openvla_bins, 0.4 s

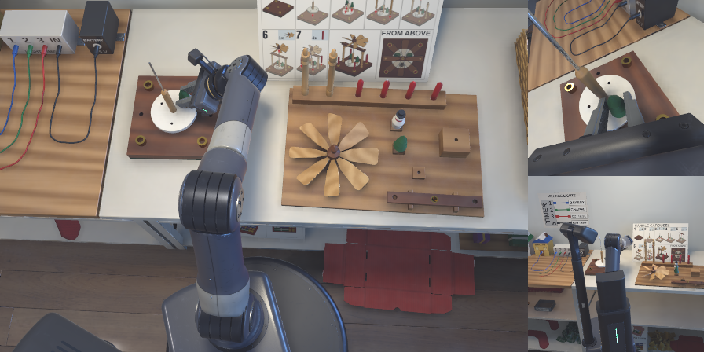R -191 -189 1220, -70 7 71, 22 -92 31, 27. Base. Camera 1156, -7 -34 -94

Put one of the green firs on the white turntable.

128 129 129 128 128 128 85 128 128 128
